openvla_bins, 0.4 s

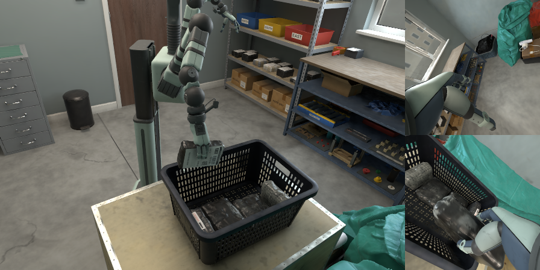R -3 49 1004, -9 59 80, 28 78 -55, 48, tips 14 13 104, 17 74 108, 3 73 105, -11 73 102. L 166 -640 1670, -4 84 54, -100 -8 4, 81, tips 13 10 103, 18 -89 104, 3 -89 105, -11 -90 102. Base. Camera 927, 4 -84 -55

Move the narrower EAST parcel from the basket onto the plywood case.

63 133 92 97 178 157 104 128 128 128 128 128 128 128 128 128 128 127 128 128 128 128 128 128 128 255 128 128 128 128 128 128 128 128 128 128 128 128 128 128 128
